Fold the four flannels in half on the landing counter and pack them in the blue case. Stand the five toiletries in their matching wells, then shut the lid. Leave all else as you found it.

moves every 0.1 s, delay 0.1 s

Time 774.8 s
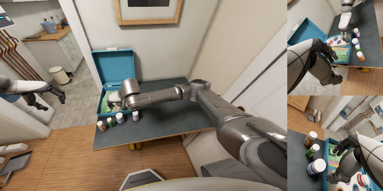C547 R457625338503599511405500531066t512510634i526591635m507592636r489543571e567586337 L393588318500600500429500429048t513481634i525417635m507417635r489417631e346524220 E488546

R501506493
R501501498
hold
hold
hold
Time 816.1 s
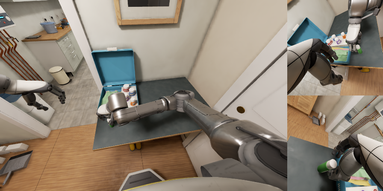C547 R442636326503599510403500525048t513519634i526583635m507582636r489544572e552599332 L394588318500600500429500429048t513481634i525417635m507417635r489417631e346524220 E488546

hold
R501501500500500500500
hold
hold
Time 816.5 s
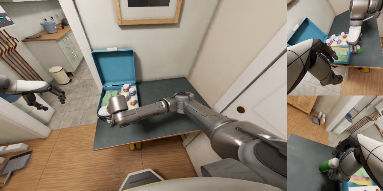C547 R443639327503599511403500525048t513519634i526583635m507582636r489544572e552601331 L393588318500600500429500429048t513481634i525417635m507417635r489417631e346524220 E488546

hold
hold
R501498499
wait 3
Rt501504500i500497500m500496500
Rt501505500i500495500m500495500
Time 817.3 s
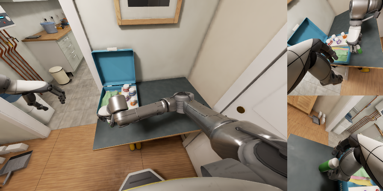C547 R442639327503599511403500525048t513519634i526583635m507582636r489544572e552600331 L394588318500600500429500429048t513481634i525417635m507417635r489417631e346524220 E488546

Rt501505500i500495500m500495500
Rt501504500i500495500m500494500
Rt501504500i500495500m500495500
Rt501504500i500495500m500494500
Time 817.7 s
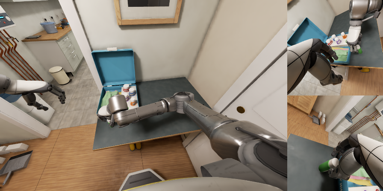C547 R442639327503599511403500525036t514524634i526577635m507576636r489544572e552600331 L394588318500600500429500429048t513481634i525417635m507417635r489417631e346524220 E488546

Rt501504500i500495500m500494500
Rt501504500i500495500m500494500
Rt501504500i500495500m500494500
Rt500499500i500495500m500499499
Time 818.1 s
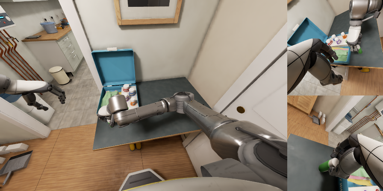C547 R442639327503599511403500525025t515528634i526570635m507569636r489544572e552600331 L394588318500600500429500429048t513481634i525417635m507417635r489417631e346524220 E488546

Ri500495500
Ri500495500
Rt500502500i500499500
Rt501509498i499498499m499497499r500500499
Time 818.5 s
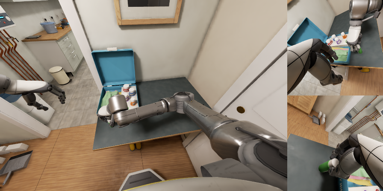C547 R442639327503599511403500525024t515527634i526565636m507568635r489544572e552600331 L394588318500600500429500429048t513481634i525417635m507417635r489417631e346524220 E488546

Rt501513497i499496498m499495498r500500497
Rt501510498
Rt501511498i499494498m500495498r500500497
Rt501513497m500494498r500500497
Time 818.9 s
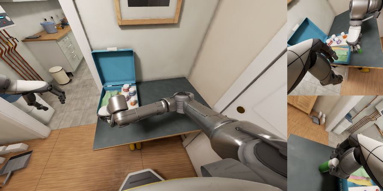C547 R442639327503599511403500525021t515529634i526565635m506567635r489544569e552600331 L394588318500600500429500429048t513481634i525417635m507417635r489417631e346524220 E488546

Rt501513497r500500497
Rt501514497i498493498m500493498r500500497
Rt501514497r500501497
R501496499t500514497r500501497
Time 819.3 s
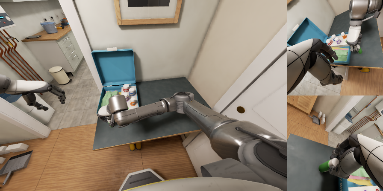C547 R442639327503599511403500525020t515530634i526565635m507567635r489544565e552600331 L394588318500600500429500429048t513481634i525417635m507417635r489417631e346524220 E488546

R501491499t500514496r500501497
R502485499t500514496
R502480499t500514496r500501498e497485508
R502475500t500513496
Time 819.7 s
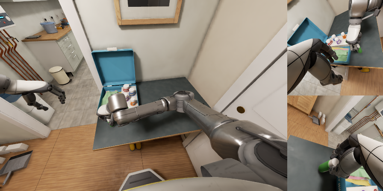C547 R443635326503599511403500525020t515530634i525565635m507567635r489545562e552599332 L394588318500600500429500429048t513481634i525417635m507417635r489417631e346524220 E488546

R503470502t500513496r500501499
R506471506t500514496i499492497m500492497
R509476512500499500500t500516496i499491497
R513485517500498500500t500518495m500491496
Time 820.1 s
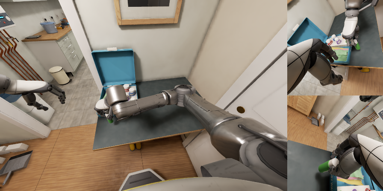C547 R444624328503599511403500525020t515530634i525565635m507567635r489546560e552591336 L394588318500600500429500429048t513481634i525417635m507417635r489417631e346524220 E488546

R516493520500498500500t500518495
R517498523500497500500t500518495
R519500526499497500500t500518495
R520499527499498500500t500518495
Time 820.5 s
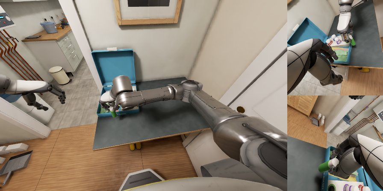C547 R449620337502599511402500521020t515530634i526564635m507567635r489546560e559586338 L394588318500600500429500429048t513481634i525417635m507417635r489417631e346524220 E488546

R520499527500498500500t500518495
R520501527500498500500t500518495
R520503527500498500500t500518495
R517506523t500518495
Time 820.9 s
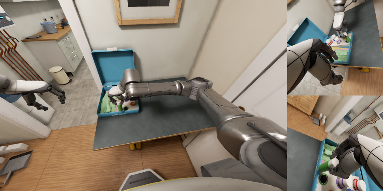C547 R458620349502599510402500518020t515530634i526564635m507567635r489546560e569582338 L393588318500600500429500429048t513481634i525417635m507417635r489417631e346524220 E488546

R512511515t500518495
R507513507t499515496i498493498m499492497
R503512501t499513497i499494498m499494497
R501508499t499513497
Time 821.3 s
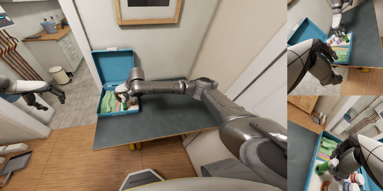C547 R463625357502600510401500517020t515530634i526564635m507567635r489546560e574583337 L393588318500600500429500429048t513481634i525417635m507417635r489417631e346524220 E488546

R501503499t499513497i499494498
R501500499t499513497m500494498
Rt499513497
Rt499513497
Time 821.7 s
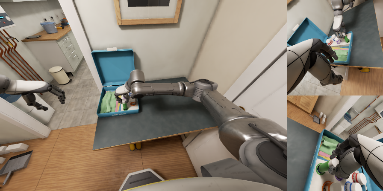C547 R463627357502599510401500517020t515529634i526564635m507567635r489546560e574584336 L393588318500600500429500429048t513481634i525417635m507417635r489417631e346524220 E488546

R501500499t499513497
R501501499t499513497
R502502499t499513497
R502504499t499513497
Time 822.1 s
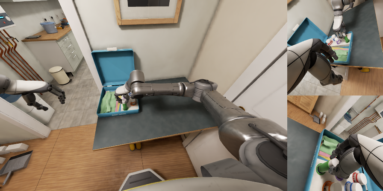C547 R463628357502599510401500517020t515529634i526564635m507567635r489546560e574584336 L393588318500600500429500429048t513481634i525417635m507417635r489417631e346524220 E488546

R501505500t499513497
R501504500t499513497
R501504499t499513497
R501505498t498513497
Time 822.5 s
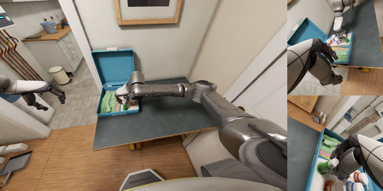C547 R463630357502599510401501517020t515529634i526564635m507567635r489546560e574586336 L393588318500600500429500429048t513481634i525417635m507417635r489417631e346524220 E488546

R501505499t498513497
R501505499t498513497
R501504499t498513496
R502504499t498513496
